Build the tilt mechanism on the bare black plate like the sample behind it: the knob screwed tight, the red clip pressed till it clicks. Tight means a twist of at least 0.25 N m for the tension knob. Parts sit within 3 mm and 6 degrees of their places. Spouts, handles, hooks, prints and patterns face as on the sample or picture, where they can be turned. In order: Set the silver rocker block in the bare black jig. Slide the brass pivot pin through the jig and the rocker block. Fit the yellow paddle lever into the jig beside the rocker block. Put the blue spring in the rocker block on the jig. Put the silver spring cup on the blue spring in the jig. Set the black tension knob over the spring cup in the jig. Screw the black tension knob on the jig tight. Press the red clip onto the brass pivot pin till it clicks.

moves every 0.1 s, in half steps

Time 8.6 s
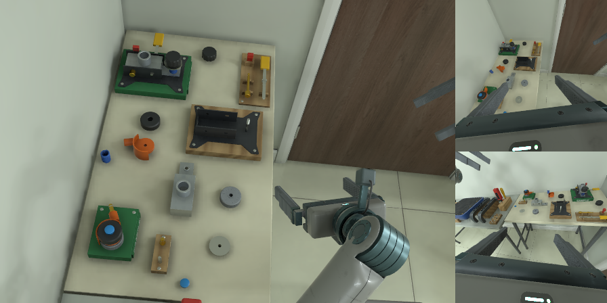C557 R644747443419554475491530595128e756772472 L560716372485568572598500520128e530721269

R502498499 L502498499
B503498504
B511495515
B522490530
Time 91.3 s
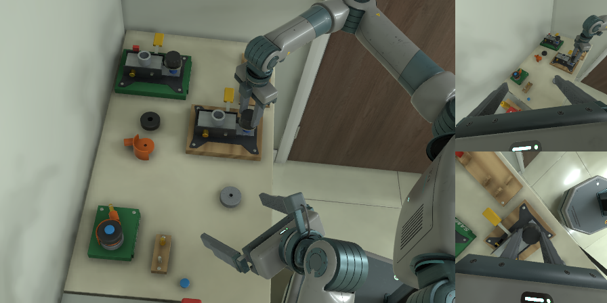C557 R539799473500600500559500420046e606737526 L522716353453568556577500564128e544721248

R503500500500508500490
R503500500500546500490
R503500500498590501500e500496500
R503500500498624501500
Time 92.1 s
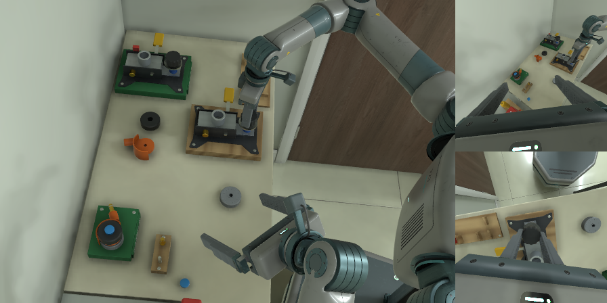C557 R539799473500600501454501411046e606737526 L522716353453568556577500564128e544721248

R503500500498648501500e500500500
R503500500500648503500
R502500499500648503500
R502500499500648503500
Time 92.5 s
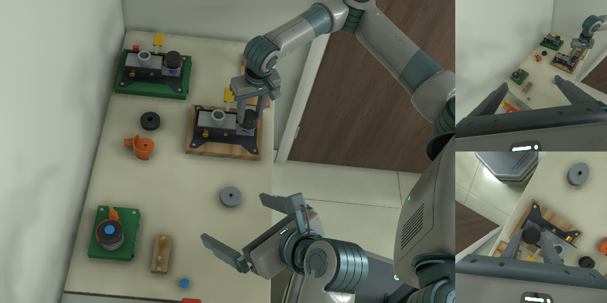C557 R539799473501600500403501474046e606737526 L522716353453568556577500564128e544720248

R502500499500644503500
R502500499500618503500e501496502
R503500500500588503500
R503500500500564503500
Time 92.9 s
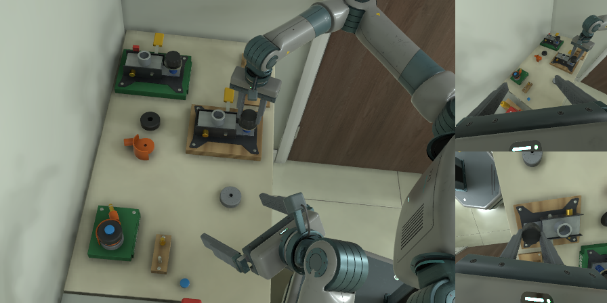C557 R539799473501600500407501537046e606736526 L522716353453568556577500564128e544721248

R503500500500554503500
R502500499501550502500
R502500499501554502500
R502500499501580502500
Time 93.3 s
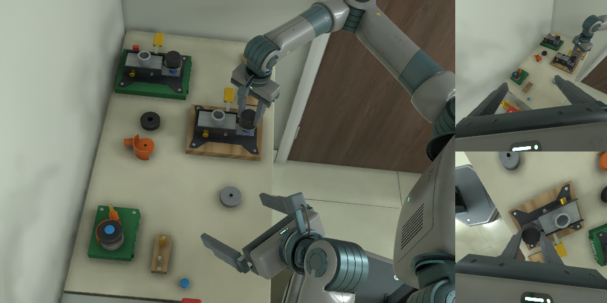C557 R539799473500600500422500563046e606736526 L522716353453568556577500564128e544721248

R502500499501610502500
R502500499501632502500
R503500500501642502500
R503500500501646502500e500500500
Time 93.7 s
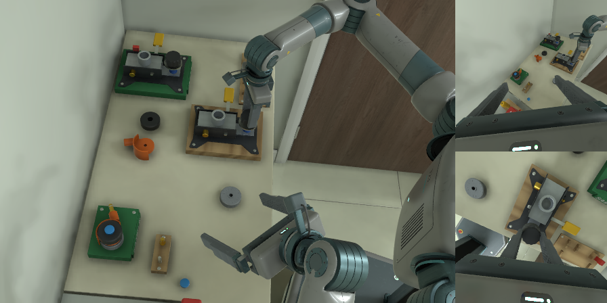C557 R539799473500600500483500599046e606737526 L522716353453568556577500564128e544721248

R503500500501648502500
R503500500501648502500
R502500499500648500500
R502500499500648500500e496498498
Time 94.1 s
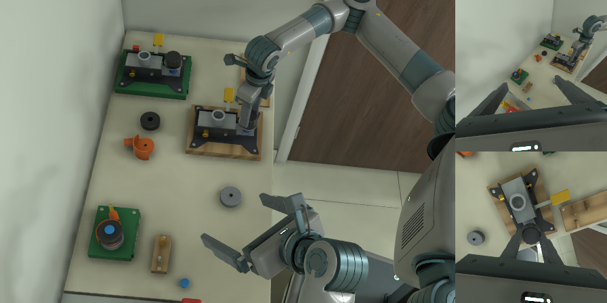C557 R539799473500600500562500579046e606737526 L522716353453568556577500564128e545720248

R502500499500648500500
R503500500500648500500
R503500500500644500500
R503500500500618500500
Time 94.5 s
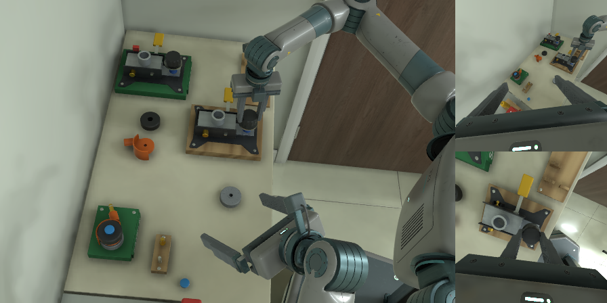C557 R539799473500600500600500509046e606737526 L522716353453568556577500564128e544721248

R503500500500588500500
R503500500500566500500
R503500500500554500500
R503500500500550500500
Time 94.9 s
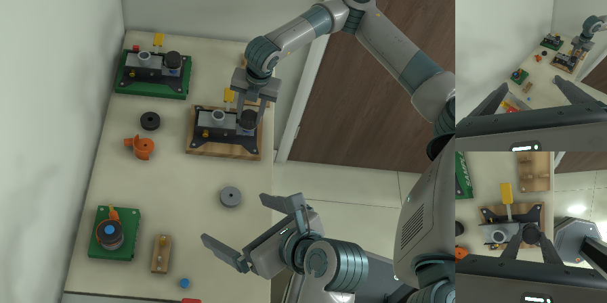C557 R539799473500600500595500470046e606737526 L522716353453568556577500564128e544721248

R503500500500546500500
R503500500500534500500
hold
hold
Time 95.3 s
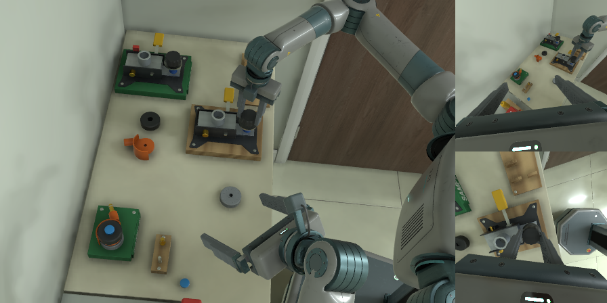C557 R539799473500600500589500453046e606738526 L522716353453568556577500564128e544721248

hold
hold
R503500500500500500512
hold
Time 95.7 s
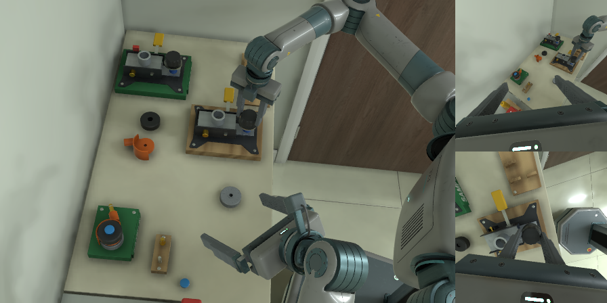C557 R539799473500600500588500453058e606738526 L522716353453568556577500564128e544721248

hold
hold
R502496499500492500500e496492498
R502496499500454500500e500494500
R502498499500410500500
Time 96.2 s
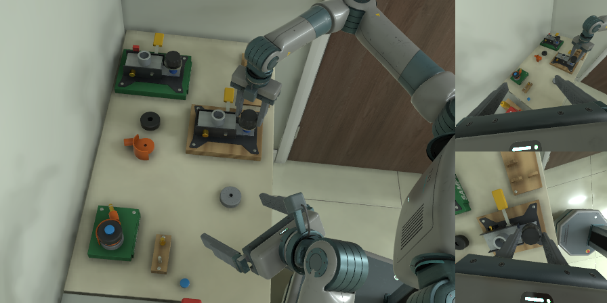C557 R539799473500600500591500459058e606737526 L522716353453568556577500564128e544721248

R503498500500376500500
R503500500500362500500
R501498502500356500500
R500498500501354502500e496496498
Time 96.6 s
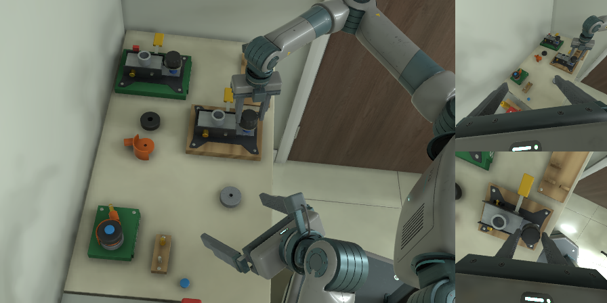C557 R540799473500600500596500530058e606738526 L522716353453568556577500564128e544720248

R500498500501354502500
R502498499501354502500
R503498500500354500500
R503498500500354500500
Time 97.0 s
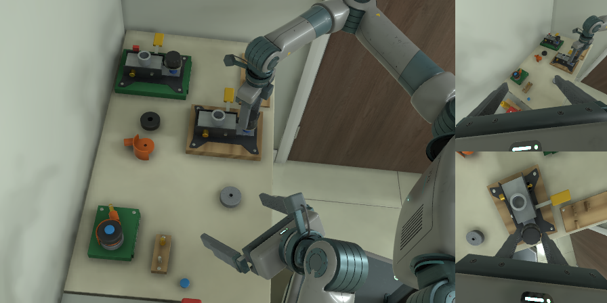C557 R539799473499600500543500590058e606737526 L522716353453568556577500564128e544721249

R503498500502354499500e500500500
R503498500502354499500
R502498499500354500500
R502500499500354500500
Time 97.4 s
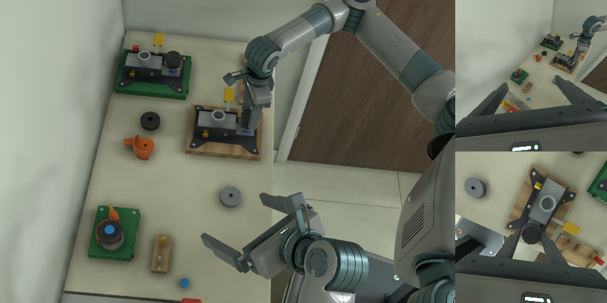C557 R540799473500600500463500593058e606737526 L522716353453568556577500564128e545720248

R500498500500354500500e499498498 Le498504501
R501498502501354502500
R503498500500354500500
R503498500500354500500
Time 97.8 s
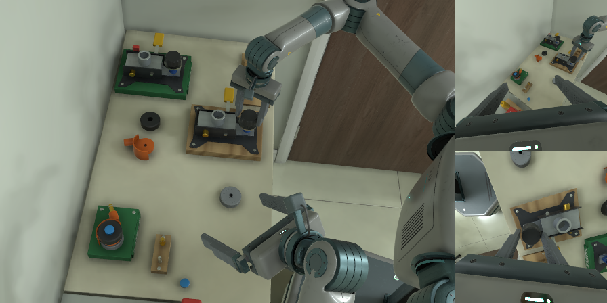C557 R539799473499600500407499536058e607737526 L522716353453568556577500564128e545720248

R503498500502354499500
R503498500502354499500e496496498
R502498499500354500500
R502498499500354500500
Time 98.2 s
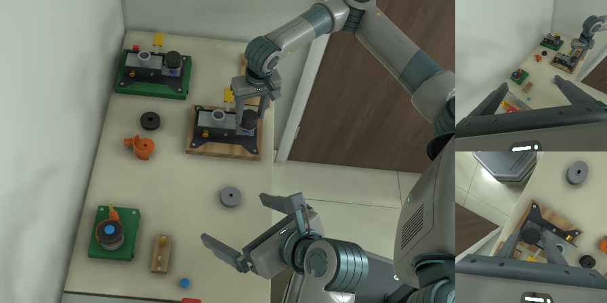C557 R539799473500600500410500456058e606737526 L522716353453568556577500564128e545720248

R503500500500354500500
R503500500501354502500
R503500500501354502500e495496497
R502498499503354500500
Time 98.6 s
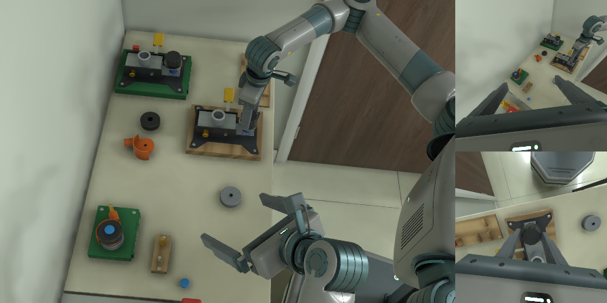C557 R540799473499600500471500404058e607737526 L522716353453568556577500564128e544721248

R500498500502354499500
R502496499502362499500
R501498502500400500500
R503498500500444500500
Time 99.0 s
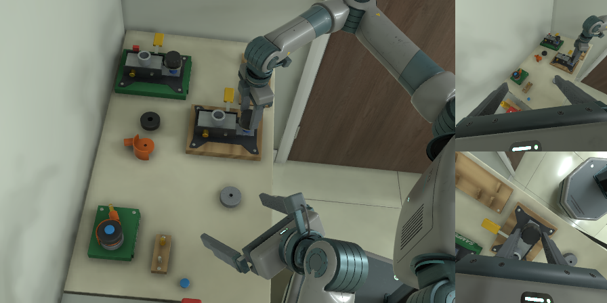C557 R539799473500600500544500410058e606737526 L522716353453568556577500564128e544721248

hold
hold
hold
R503498500500500500460
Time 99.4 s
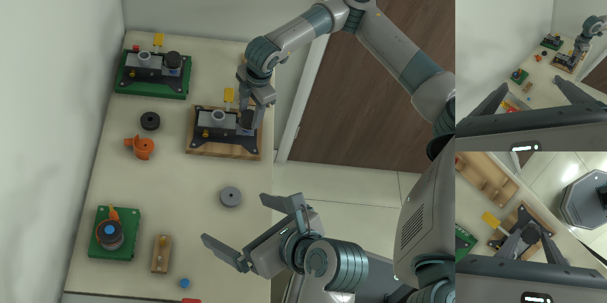C557 R539799473500600500553500415058e606737526 L522716353453568556577500564128e544721248

R503498500500500500460
R503498500500500500460
R502498499500500500490
R502498499500506500490
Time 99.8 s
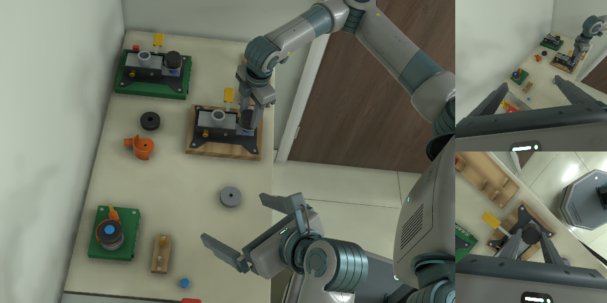C557 R539799473500600500553500415048e606737526 L522716353453568556577500564128e544721248

R502498499500546500490
R502498499498590501500
R502498499498626501500e500500500
R502498499498640501500
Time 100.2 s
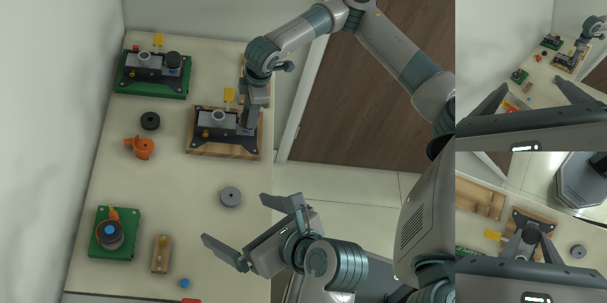C557 R539799473500600500507500400048e606737526 L522716353453568556577500564128e544721248

R503498500498646501500
R503498500498648501500
R503498500498648501500e500500500
R502498499498648501500
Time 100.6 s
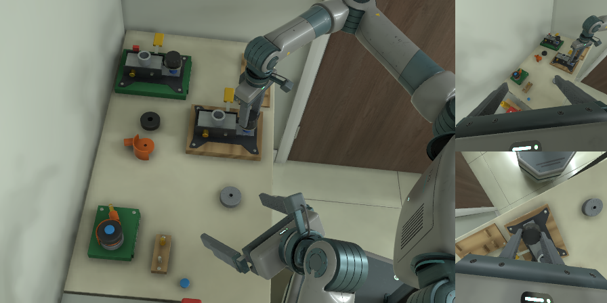C557 R539799473500600500431500428048e606737526 L522716353453568556577500564128e545720248

R502498499498648501500
R502498499500648503500
R503498500500648503500e500500500
R503498500500648503500
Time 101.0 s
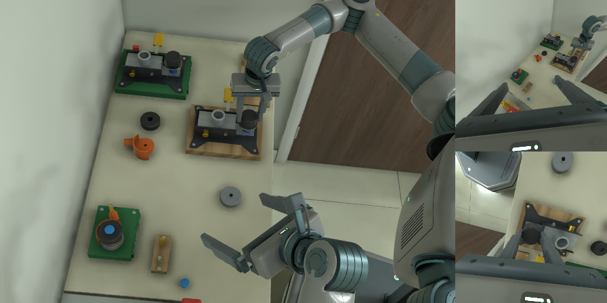C557 R539799473500600500400500502048e606737526 L522716353453568556577500564128e545720248

R503498500500648503500
R503498500500648503500
R503498500500648503500e500498500
R503498500500648503500
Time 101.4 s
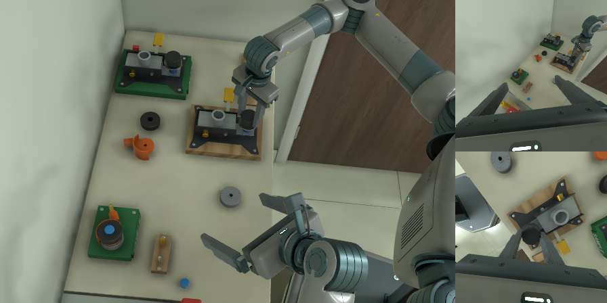C557 R539799473500600500434500575048e606737526 L522716353453568556577500564128e545720248

R503498500500648503500
R503498500501648502500
R503498500501648502500
R503498500501650502500e496498498
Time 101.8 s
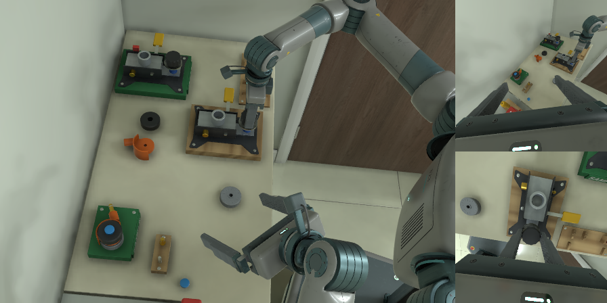C557 R539799473500600500512500599048e606737526 L522716353453568556577500564128e545720248

R503498500501650502500
R503498500501648502500
R503498500500648500500
R504498499500648500500
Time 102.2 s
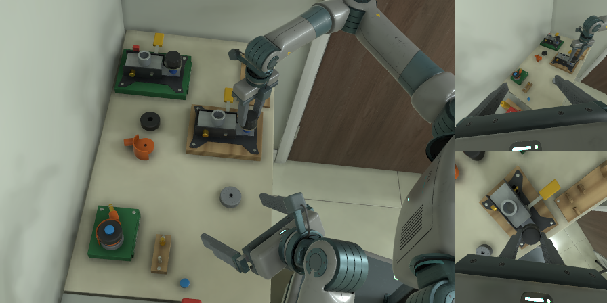C557 R539799473499600500582501558048e607737526 L522716353453568556577500564128e544721249

R504498499500648500500e495496497
R504498499500648500500
R504498499500642500500
R502498499500630500500
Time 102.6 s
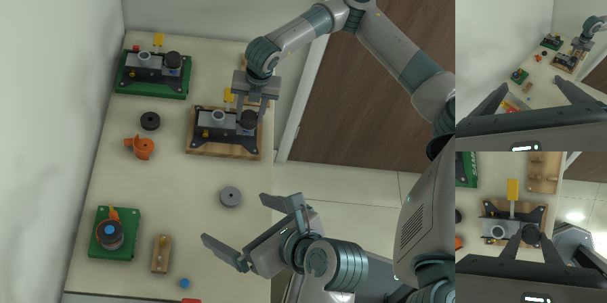C557 R539799473499600500598501480048e607737526 L522716353453568556577500564128e544721248

R502498499500592500500
R502498499500552500500
hold
hold
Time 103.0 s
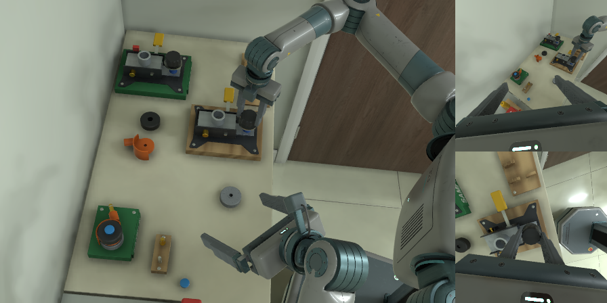C557 R539800473500600501587501451048e606737526 L522716353453568556577500564128e544721248

hold
hold
R503498500500500500510
hold
hold
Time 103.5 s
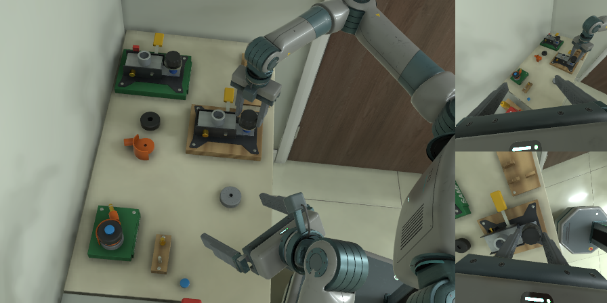C557 R539799473500600501587501451058e606737526 L522716353453568556577500564128e544721248

R503500500
R502500499500476500500
R502500499500432500500
R502498499500392500500
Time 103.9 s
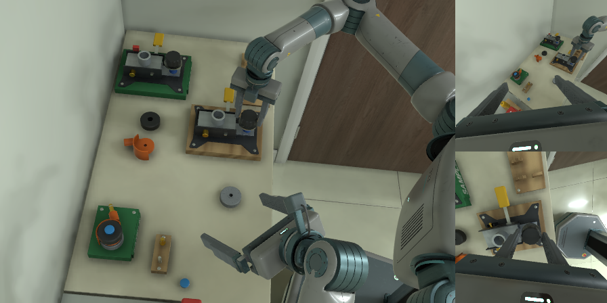C557 R539800473500600500595500470058e606738526 L522716353453568556577500564128e544721248

R503498500500368500500e500498500
R503498500500358500500
R503498500500354500500
R503498500500354500500
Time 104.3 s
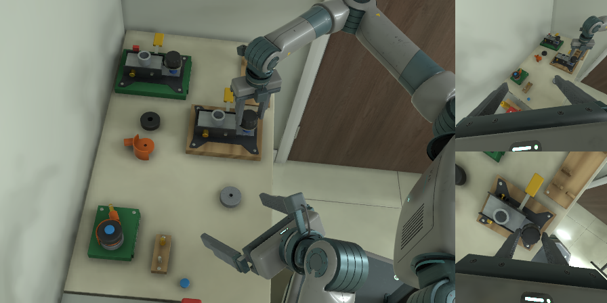C557 R540800473500600500589500546058e606737526 L522716353453568556577500564128e545720248

R501498502500354500500e496496498
R500498500501354502500
R500498500501354502500
R502498499501354502500
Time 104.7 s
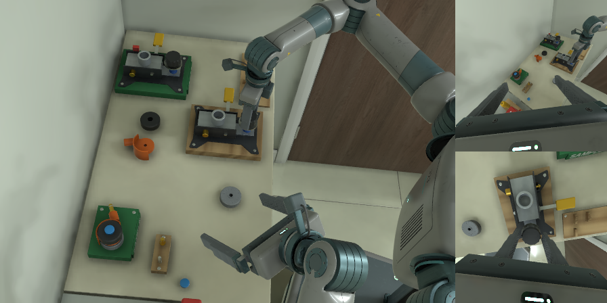C557 R539800473499600500526500596058e606737526 L522716353453568556577500564128e544721249

R503498500500354500500
R503498500502354499500e495496497
R503498500502354499500
R502498499500354500500
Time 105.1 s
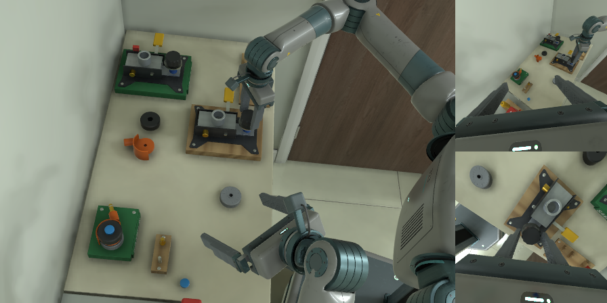C557 R539800473500600500447500585058e606737526 L522716353453568556577500564128e544721248

R502498499500354500500
R503498500500354500500
R503498500500354500500
R503500500500354500500e500500500
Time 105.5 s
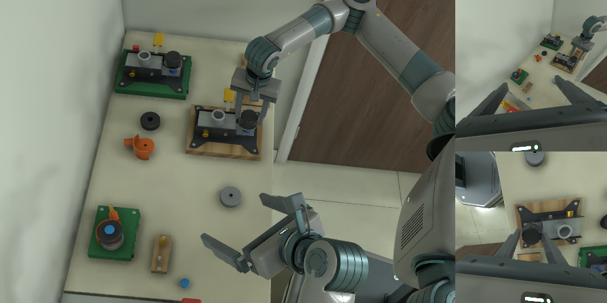C557 R539800473500600500402500519058e606737526 L522716353453568556577500564128e544721248

R503500500500354500500
R501498502501354502500
R503498500503354500500
R500498500503354500500
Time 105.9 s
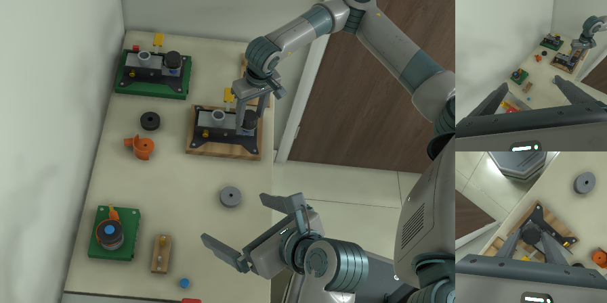C557 R540800473499600500419500441058e607737526 L522716353453568556577500564128e545720248

R502498499502354499500e496498498
R500498500500354500500
R502498499500354500500
R503498500500354500500
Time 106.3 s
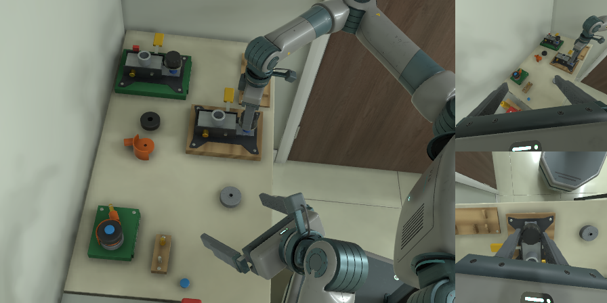C557 R539800473499600500488500401058e607737526 L522716353453568556577500564128e545720248

R503498500502354499500e496496498
R503498500503378500500
R502498499501422502500
R502498499500462500500
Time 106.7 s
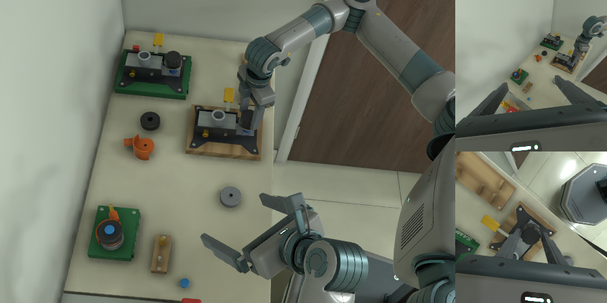C557 R539800473499600500548501412058e606737526 L522716353453568556577500564128e545720248

hold
hold
hold
R503498500500500500460
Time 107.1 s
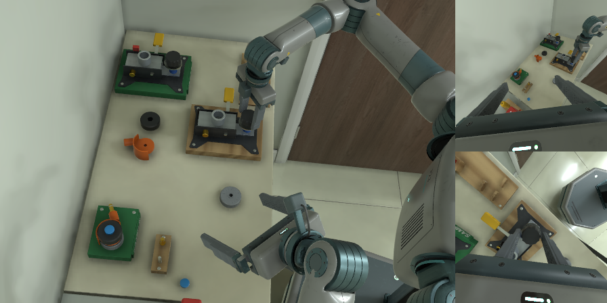C557 R539800473500600500551500414056e606737526 L522716353453568556577500564128e545720248

R503498500500500500460
R503498500500500500460
R503498500500500500490
R503498500500526500490
R503498500500570500490
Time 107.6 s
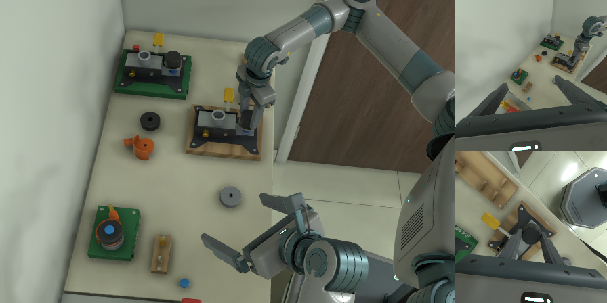C557 R539800473500600500549500413049e606737526 L522716353453568556577500564128e545720248

R503500500500610500500
R503500500498634501500
R503500500498644501500e500500500
R503498500498648501500
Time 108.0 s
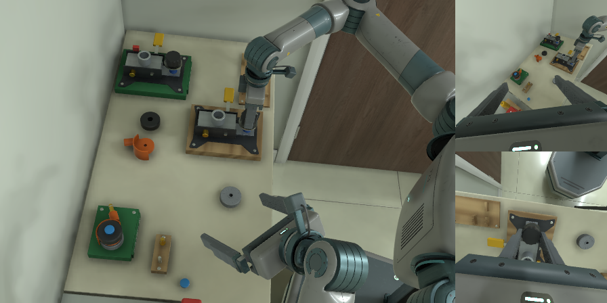C557 R539800473500600500484500401049e606737526 L522716353453568556577500564128e545720248

R503498500498648501500
R503498500498648501500
R502498499498648501500
R502498499498648501500e501496502
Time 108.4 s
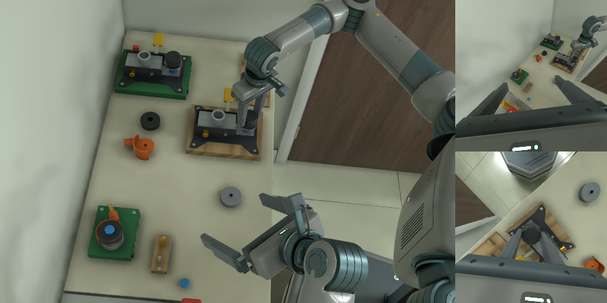C557 R539800473500600500416500446049e606737526 L522716353453568556577500564128e545720248

R502500499498648501500
R502500499500648503500
R503500500500648503500
R503500500500648503500
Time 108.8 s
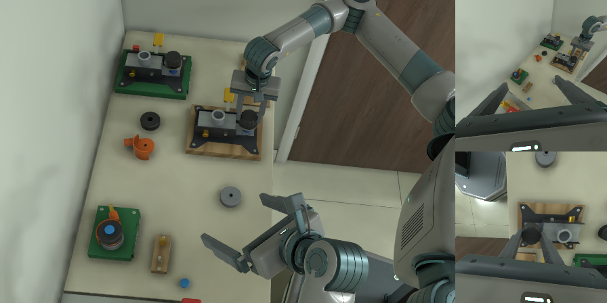C557 R539800473500600500403500526049e606737526 L522716353453568556577500564128e545720248

R503500500500648503500
R503500500500648503500e500500500
R502500499500648503500
R502498499500648503500
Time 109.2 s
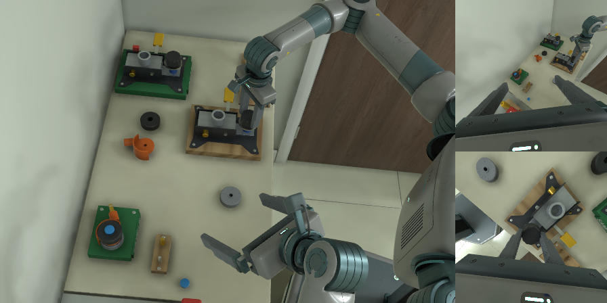C557 R539800473500600500454500589049e606737526 L522716353453568556577500564128e545721248

R502498499501648502500
R503498500501648502500
R503498500501648502500e500502500
R503498500501650502500
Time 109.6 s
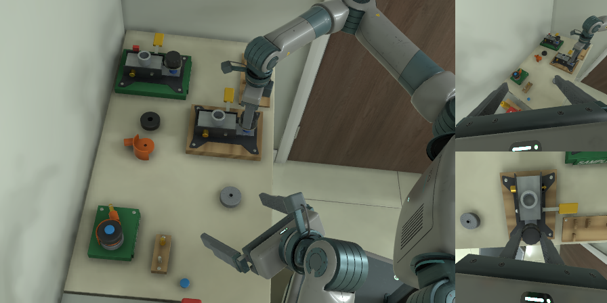C557 R539800473500600500534500594049e606738526 L522716353453568556577500564128e544720248

R503500500500650500500
R503500500500648500500e496496498
R503500500500648500500
R503500500500648500500
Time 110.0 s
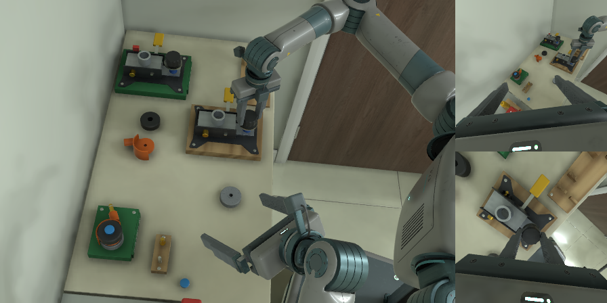C557 R539800473500600500593500537049e606737526 L522716353453568556577500564128e545721248

R503500500498644501500
R503498500498636501500
R503498500498608501500
R503498500498566501500
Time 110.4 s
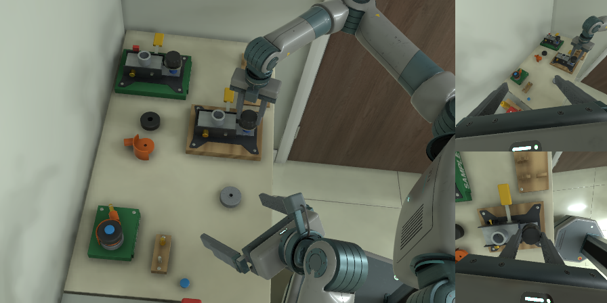C557 R539800473500600500593500463049e606738526 L522716353453568556577500564128e544721248

hold
hold
hold
hold
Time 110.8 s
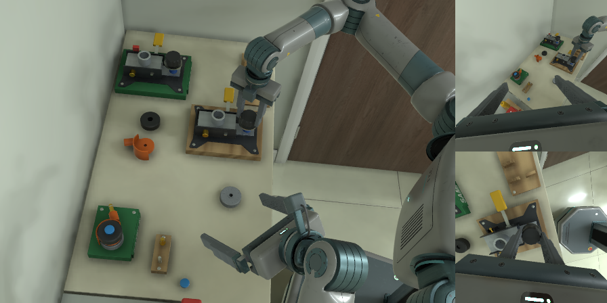C557 R539800473500600500587500451049e606738526 L522716353453568556577500564128e544721248

R503498500500500500510
hold
hold
hold
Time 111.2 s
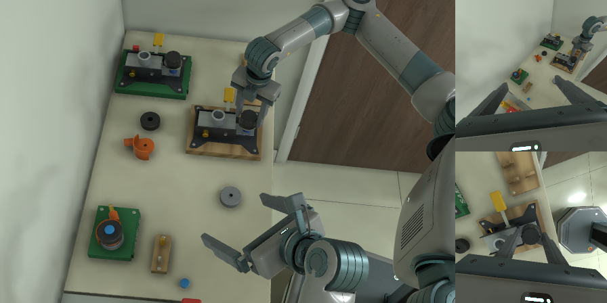C557 R540800473500600500587500451059e606738526 L522716353453568556577500564128e544721248

R502498499500492500500
R502498499501454502500
R502498499501410502500e500498500
R502498499500378500500
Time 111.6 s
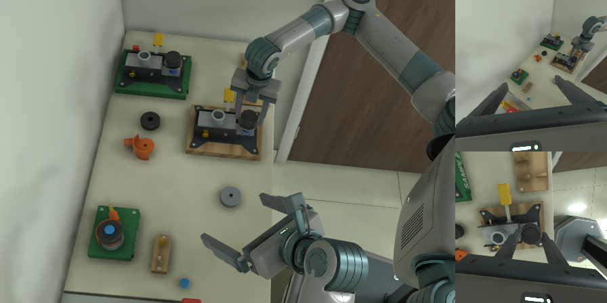C557 R540800473500600500598501479059e606738526 L522716353453568556577500564128e544721248

R501498502500362500500
R501500502500356500500
R501500502500354500500e496498498
R503498500500354500500
